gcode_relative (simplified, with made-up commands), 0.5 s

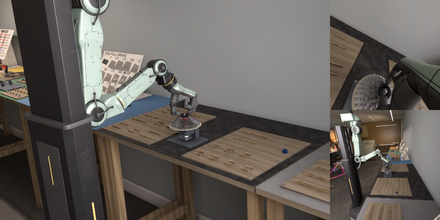R 463 -78 116, -2 1 -100, 90 -44 -2, 19, tips 22 30 129, 23 81 131, 8 54 75, -14 52 67. Base. Camera -893 -1220 691, 70 65 -29, 66 -75 -8

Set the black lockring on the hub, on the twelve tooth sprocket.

G91 G1 X0.3 Y0.1 Z-0.1 A-0.2 B-0.1 C-36.9 S4.1
